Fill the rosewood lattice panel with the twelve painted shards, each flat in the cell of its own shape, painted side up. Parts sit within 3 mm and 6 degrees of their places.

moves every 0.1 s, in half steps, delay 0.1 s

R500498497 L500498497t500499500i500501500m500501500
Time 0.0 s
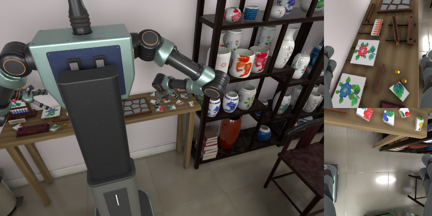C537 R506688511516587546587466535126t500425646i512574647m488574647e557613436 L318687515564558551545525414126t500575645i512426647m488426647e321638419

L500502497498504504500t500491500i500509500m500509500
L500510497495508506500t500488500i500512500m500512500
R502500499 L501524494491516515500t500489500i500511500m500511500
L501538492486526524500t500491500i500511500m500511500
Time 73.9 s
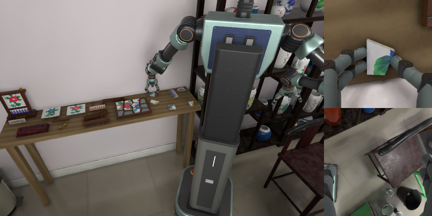C537 R695688513538587530592466482126t500425646i512574647m488574647e697613423 L479735611500600500400500495036t500529645i512475646m488477647e496639542

Lt500491498i500506499m500503499
Lt500487497i500508498m500504498
Lt500489497m500505498
L500496500t500491498i500508498m500507498
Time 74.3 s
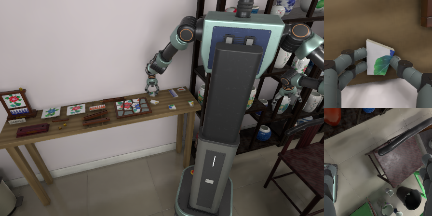C537 R695688513538587530592466482126t500425646i512574647m488574647e697613423 L479735611500600500400500495032t500526645i512476646m488477646e495639542

L500484500
L499468496500502500500
L495450481500510500500
L489438460502520499500
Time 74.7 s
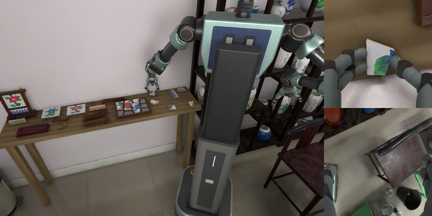C537 R695688513538587530592466482126t500425646i512574647m488574647e697613423 L479729609500600500400500498032t500526645i512477646m488477646e491639537

L483450425500544500500
L476470394500568500500
L475486380500582500500
L476494374499586498500
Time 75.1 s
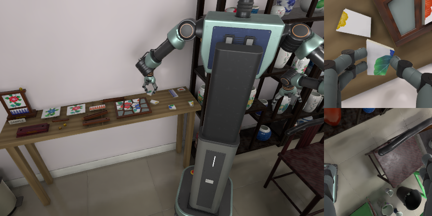C537 R695688513538587530592466482126t500425646i512574647m488574647e697613423 L474722589499600500409499542032t500526645i512477646m488477646e472628518

L477502376499584498500
L476506377499582498500
L477512389499574498500
L482514408500562500500
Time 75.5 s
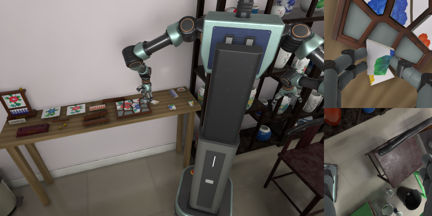C537 R695688513538587530592466482126t500425646i512574647m488574647e697613423 L470723564500600500450500586032t500526645i512477646m488477646e459609509

L486514433500546500500
L491512459497530500500
L495508481498514501500
L498502494
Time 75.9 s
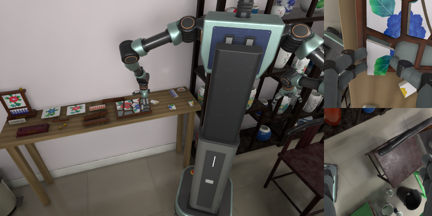C537 R695688513538587530592466482126t500425646i512574647m488574647e697613423 L468726554500600500472500596032t500526645i512477646m488477646e457605506

L499498498500500500500
L500498500
hold
hold
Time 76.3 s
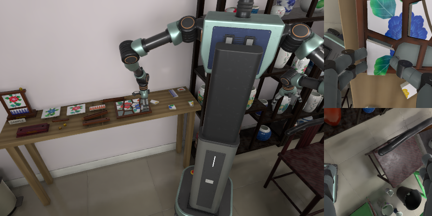C537 R695688513538587530592466482126t500425646i512574647m488574647e697613423 L467726553500600500473500596032t500526645i512477646m488477646e457605506

hold
hold
L503500500
hold
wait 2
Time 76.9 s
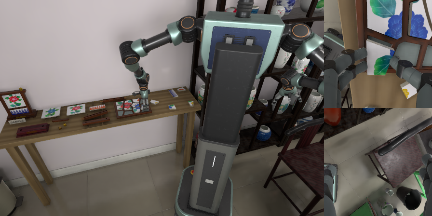C537 R695688513538587530592466482126t500425646i512574647m488574647e697613423 L468727554500600500472500596032t500526645i512477646m488477646e458606505

L500508500
L502516499
L502518499
L500512497t500493498i500506498m500504499
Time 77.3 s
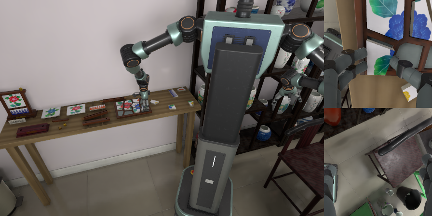C537 R695688513538587530592466482126t500425646i512574647m488574647e697613423 L468729554500600500472500596032t500526645i512477646m488477646e460610503

L502506499t500498500i500502500m500501500
Lt500501500i500499500m500499500
Lt500502500i500498500m500498500
Lt500503500i500497500m500497500
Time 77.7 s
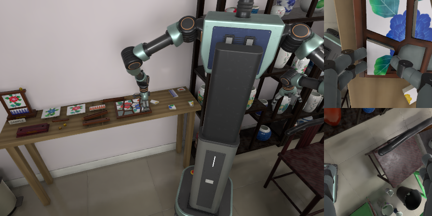C537 R695688513538587530592466482126t500425646i512574647m488574647e697613423 L468730554500600500472500596035t500528645i512475647m488476646e460612502

hold
Li500497500m500497500
hold
Li500498500m500498500
hold
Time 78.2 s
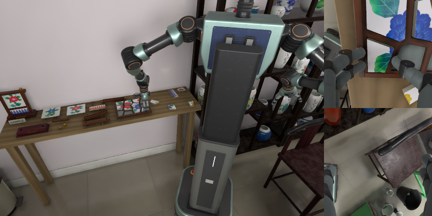C537 R695688513538587530592466482126t500425646i512574647m488574647e697613423 L468730553500600500472500596041t500530645i512472647m488472646e460612502

Lm500499500
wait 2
L498486501t500507500i500493500m500493500
L503474500
L524466504500494500500
L547464509500482500500
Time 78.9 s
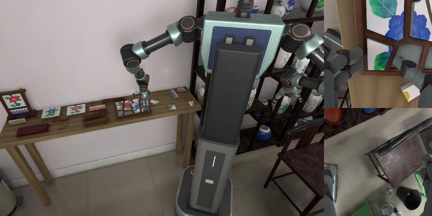C537 R695688513538587530592466482126t500425646i512574647m488574647e697613423 L468727554500600500472500596052t500535645i512466647m488467646e458606505

L569472515500456500500
L583484519500432500500
L589492520500418500500
L587496518500416500500
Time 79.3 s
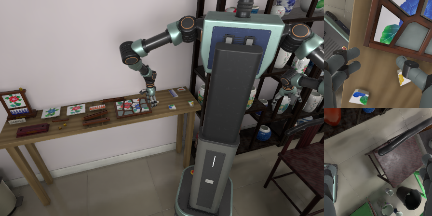C537 R695688513538587530592466482126t500425646i512574647m488574647e697613423 L484722557500600500439500579055t500537645i512465647m488465646e460612503

L589502520500414500500
L589504520500414500500
L585508518500416500500
L582510518502418499500
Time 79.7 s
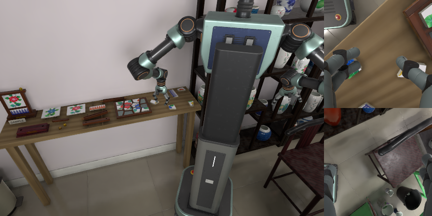C537 R695688513538587530592466482126t500425646i512574647m488574647e697613423 L503723561500600500404500527055t500537645i512465647m488465646e475632496

L571514516502430499500
L555516513500444500500
L539516508500458500500
L522512503500474500500
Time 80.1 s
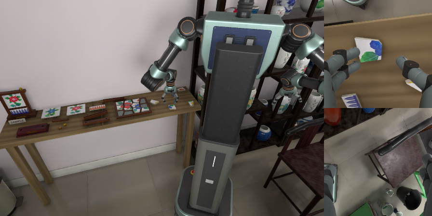C537 R695688513538587530592466482126t500425646i512574647m488574647e697613423 L517726565500600500402500479055t500537645i512465647m488465646e490644494

L508506501500486500500
hold
L500500500
hold
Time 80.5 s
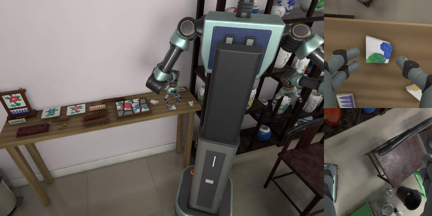C537 R695688513538587530592466482126t500425646i512574647m488574647e697613423 L519727565500600500405500470055t500537645i512465647m488465646e493645494

L500502500
L499514498
L497526500499502498500
L497532500
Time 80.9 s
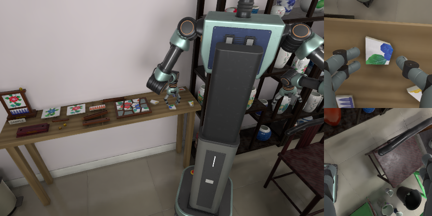C537 R695688513538587530592466482126t500425646i512574647m488574647e697613423 L519730565500600500404500470055t500537645i512465647m488465646e494646494

L499532498t500496500i500504500m500504500
L500522500t500495500i500505500m500505500
L500512500t500495500
Lt500495500i500505500m500505500
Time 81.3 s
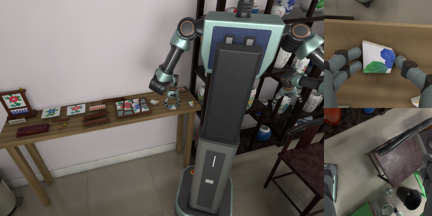C537 R695688513538587530592466482126t500425646i512574647m488574647e697613423 L519735565500600500404500471047t500533645i512468647m488469646e497648495

Lt500495500i500505500m500505500
Lt500499500i500501500m500500501
Lt500496499i500502499m500502499
Lt500492498i500505499m500505499
L499500498t500489497i500508498m500508498
hold
Li500509499
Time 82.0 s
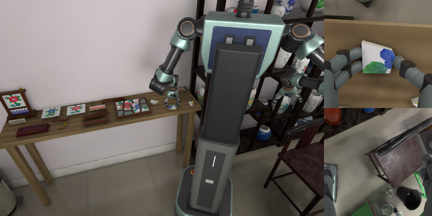C537 R695688513538587530592466482126t500425646i512574647m488574647e697613423 L519735565500600500404500471044t500531645i512470646m488470646e497648495

L500496500m500508499
L500486500
L497472500
L486454501
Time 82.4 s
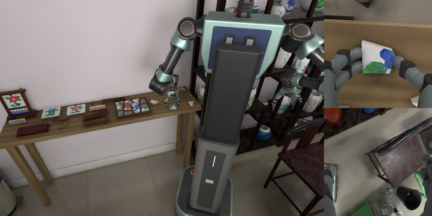C537 R695688513538587530592466482126t500425646i512574647m488574647e697613423 L519733565500600500404500471043t500531645i512470647m488470647e495647495

L467442500
L430450501
L398468503
L382484505
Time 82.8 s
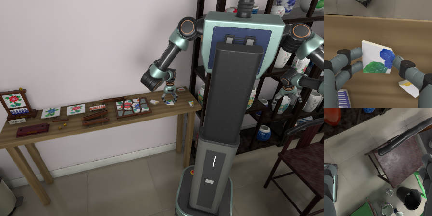C537 R696688513538587530592466482126t500425646i512574647m488574647e697613423 L508723565500600500404500471043t500531645i512470647m488470647e476633499

L380494505
L380502505
L384506504
L397510504501500502500
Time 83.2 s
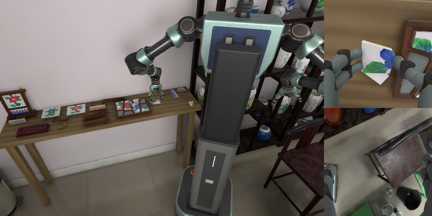C537 R695688513538587530592466482126t500425646i512574647m488574647e697613423 L482723566501600499404500471043t500531645i512470647m488470647e462615507

L416514502
L442514500
L467512500
L487506500
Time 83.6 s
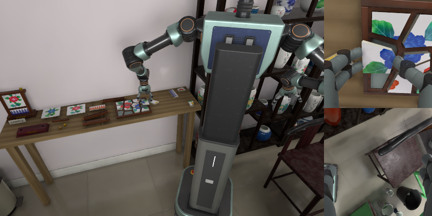C537 R695688513538587530592466482126t500425646i512574647m488574647e697613423 L466726567500600500404500471043t500531645i512470647m488470647e461614509

hold
hold
L502506499499502508500
L502514499495502514500
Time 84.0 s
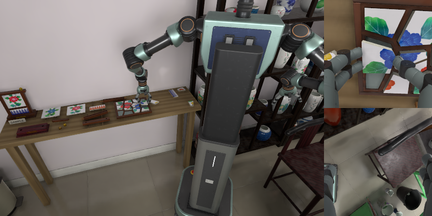C537 R695688513538587530592466482126t500425646i512574647m488574647e697613423 L465726567499600500404499471043t500531645i512470647m488470647e462615508

L503514500497500510500
L500510500t500493499i500506499m500506499
L500506500t500498500i500502500m500502500
L502502499t500501500i500499500m500499500
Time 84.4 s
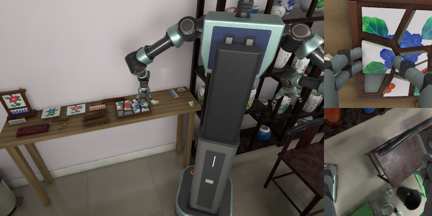C537 R695688513538587530592466482126t500425646i512574647m488574647e697613423 L465730567494600498404493471044t500531645i512470647m488470647e465620507

Lt500502500i500498500m500498500
Lt500503500i500497500m500497500
hold
Lt500501500i500498500m500498500
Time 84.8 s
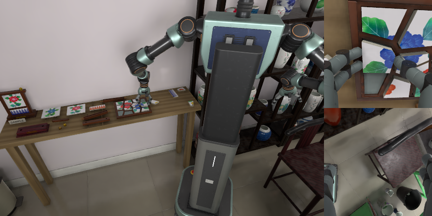C537 R695688513538587530592466482126t500425646i512574647m488574647e697613423 L465730567494600498404493471049t500534645i512468647m488468647e465621507

hold
hold
hold
L500486500t500508500i500492500m500492500
L504472502
